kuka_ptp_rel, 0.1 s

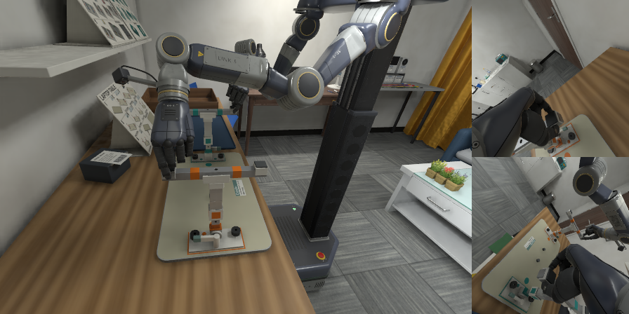R joints 14 27 -45 107 39 -86 -51, 424 25 1037, 33 0 -94, -1 100 0, 12, tips 15 28 124, 15 64 125, 7 45 63, -10 43 56, -22 42 51. L joints 23 64 -32 41 -8 -95 82, 631 432 1038, 0 0 -100, -3 -100 0, 12, tips 14 -28 124, 15 -64 125, 7 -45 62, -10 -43 56, -22 -42 51. Torso joints 708. Base. Camera 570 826 1298, -17 -84 -51, -98 17 5

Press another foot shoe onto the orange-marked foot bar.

R: PTP_REL {A1 -0.08, A2 0.20, A3 0.07, A4 0.26, A5 0.08, A6 -0.29, A7 0.28}
R: GRIP(0.0)
L: PTP_REL {A1 -0.02, A2 0.13, A3 0.05, A4 0.28, A5 -0.01, A6 -0.37, A7 -0.11}
L: GRIP(0.0)
